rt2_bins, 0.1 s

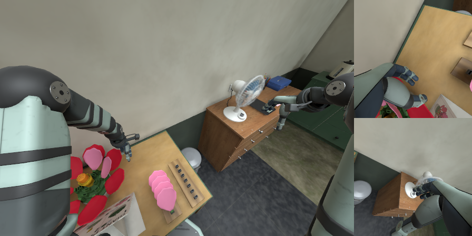R 454 -332 521, 0 0 -100, 100 0 0, 81, tips 13 -10 103, 18 89 104, 3 90 105, -11 90 102. L 416 262 248, -53 -19 -83, -75 -36 56, 31, tips 13 -17 105, 20 -61 105, 5 -61 105, -9 -34 55. Base. Camera 135 3 825, 71 2 -71, 3 -100 0

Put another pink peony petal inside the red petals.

0 128 128 128 128 128 128 0 128 128 128 128 128 128 128 128 128 128 128 128 123 108 120 127 128 135 154 128 128 128 128 128 128 128 128 128 128 128 128 128 128 128
